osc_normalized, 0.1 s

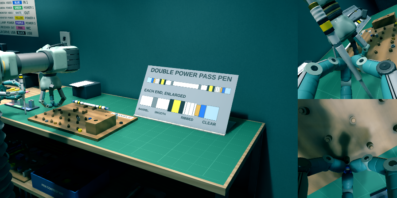R 536 39 35, 1 0 -100, -40 92 0, 8, tips 0 -12 131, 11 6 131, -10 6 131. L 466 149 110, 54 -84 -1, -84 -54 1, 5, tips 0 16 147, 6 -5 144, -5 -6 143. Base. Camera -281 -974 446, 82 50 -29, 52 -85 0

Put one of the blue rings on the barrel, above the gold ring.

[-0.011, 0.015, 0.113, -0.001, 0.000, -0.014, 1.00, 0.000, 0.000, 0.000, 0.000, 0.000, 0.000, 0.000, 0.000, 0.000, 0.000, 0.000, 0.000, 0.000, 0.000, 0.000, 1.00, 0.000, 0.000, 0.000, 0.000, 0.000, 0.000, 0.000, 0.000, 0.000, 0.000, 0.000, 0.000]
